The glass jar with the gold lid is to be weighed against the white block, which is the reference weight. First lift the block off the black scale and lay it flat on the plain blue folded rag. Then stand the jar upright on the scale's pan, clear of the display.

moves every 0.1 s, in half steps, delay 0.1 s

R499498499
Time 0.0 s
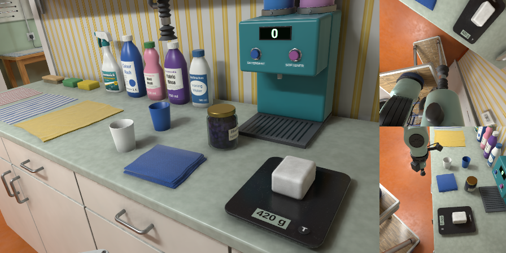C523 R495510351500600500599500512040e437413295

R506506500
R518520505
R534534510
R545546516
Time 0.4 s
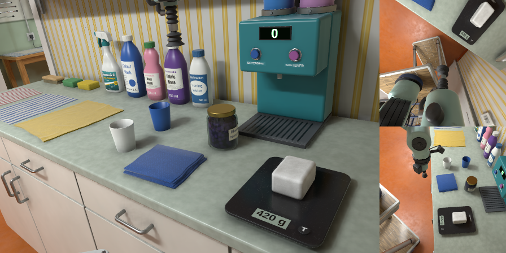C523 R498514352500600500599500512040e439413297

R554556521
R564566522
R570570525
R570570525
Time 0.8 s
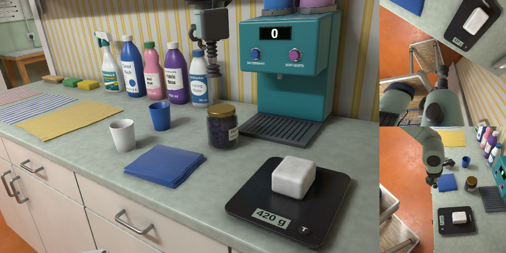C523 R511527357499600500599501512040e450417312

R568570524
R568570524
R567570525
R567570525
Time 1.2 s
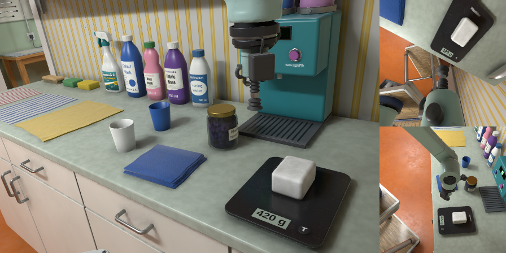C523 R527543363499600500599501512040e467427327

R564572522
R560576521
R547574516
R531566513
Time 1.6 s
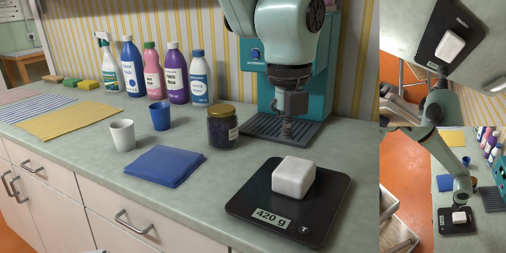C523 R541561369499600499599501512040e482441338

R515550505
R504536499
R500518500
R499506499
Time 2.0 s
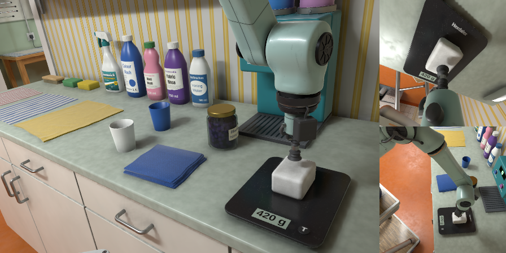C523 R544571370500600500599500512040e489450343

hold
hold
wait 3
R496494498
R494494497
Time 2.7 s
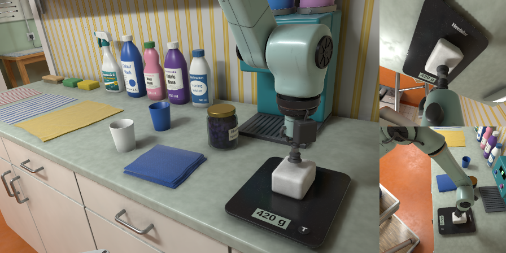C523 R544572370500600500599500512040e489450343

hold
hold
R499496499
R499496499500500500460
R499502499
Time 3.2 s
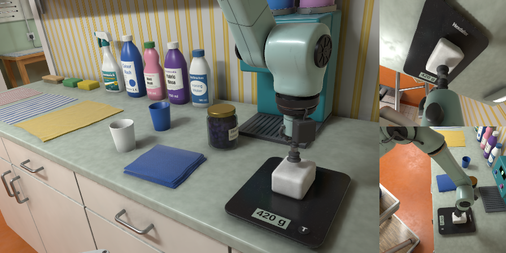C523 R544571370500600500599500512040e489450343

R499506499
R500508500
R500508500
R500508500
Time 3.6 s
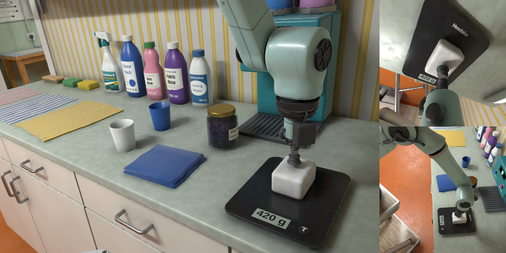C523 R544573370500600500599500512000e490451344

R499508499
R499508499
R499508499
R499496499
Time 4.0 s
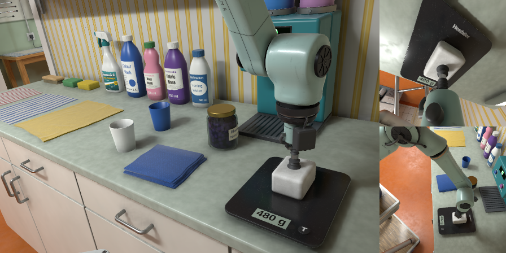C523 R544575371500600500599500512000e491453345

hold
hold
hold
hold
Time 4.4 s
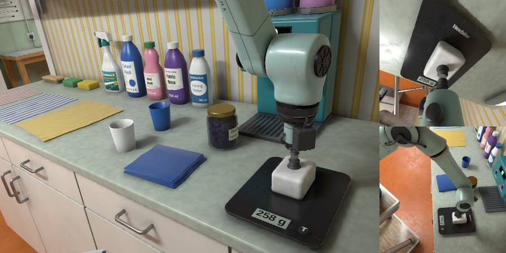C523 R544575371500600500599500512000e491453345

hold
R499484499
R496468501
R481456509
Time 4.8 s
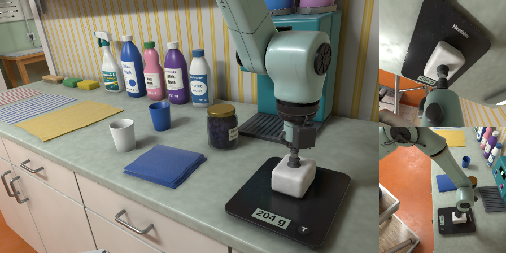C523 R544574371500600500599500512000e490452345

R464452517
R442460529
R425474539
R416486545
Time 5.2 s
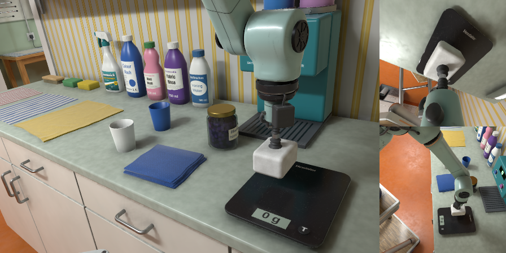C523 R534566376500600500599500512000e483446344

R415492546
R415496546
R415494546
R413494545
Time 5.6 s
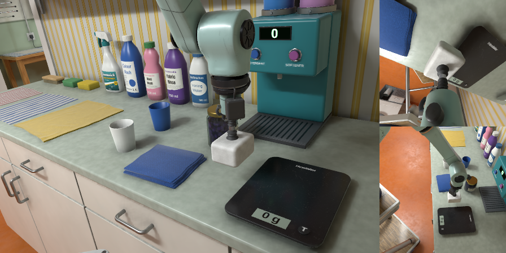C523 R516565387500600500599500512000e471442349

R415496546
R415498546
R415498546
R416502545
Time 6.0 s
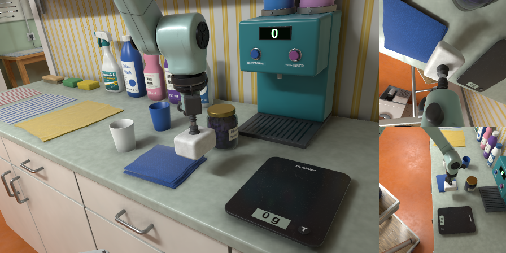C523 R497565397500600500599500512000e459441354

R422508542
R439520532
R457528521
R477528510
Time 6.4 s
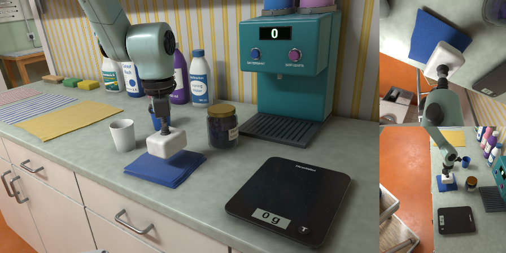C523 R481569405500600500599500512000e449443359

R493522501
R499510499
hold
hold
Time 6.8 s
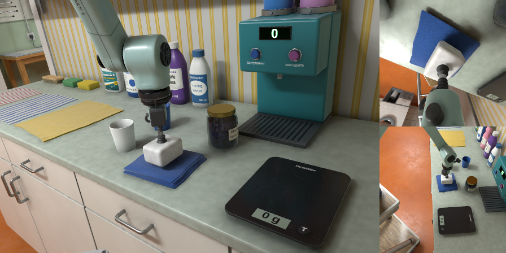C523 R479574407500600500599500512000e448447363

hold
hold
hold
R503496497
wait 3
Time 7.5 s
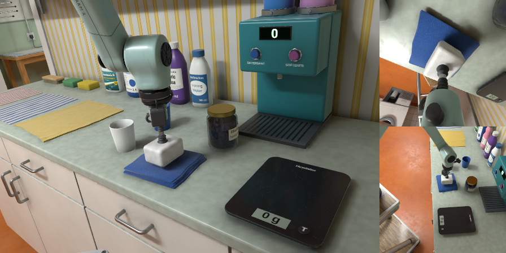C523 R480574406500600500599500512000e448447363

R499498499
R497502500
R497506500
R499506499
R500506500
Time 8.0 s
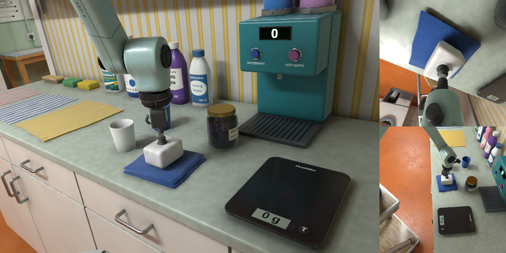C523 R480575407500600500599500512000e448448364

R500506500
R499496499
hold
hold
hold
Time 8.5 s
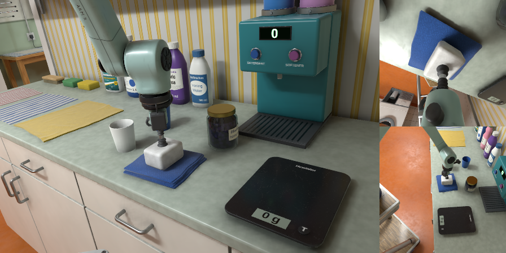C523 R479576407500600500599500512000e448449365

hold
hold
R500496497500500500530
R500498497
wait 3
